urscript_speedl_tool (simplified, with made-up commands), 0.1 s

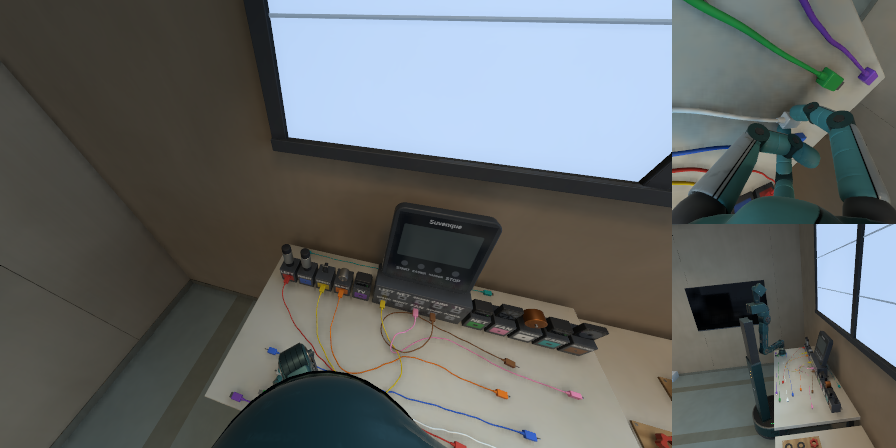R -163 838 163, -53 83 16, -80 -55 24, 25, tips 0 30 106, 15 8 150, -14 8 149. Base. Head -8 45. Camera 848, 0 71 70, 100 0 0

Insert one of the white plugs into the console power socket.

speedl(in_tool([-0.041, 0.076, -0.165, -0.08, -0.03, 0.09]), a=5)
rq_move(237)
set_thumb([0.000, 0.000, 0.000])
set_index([0.000, 0.000, 0.000])
set_middle([0.000, 0.000, 0.000])
set_base([0.000, 0.000, 0.00])
set_head([0.00, 0.00])
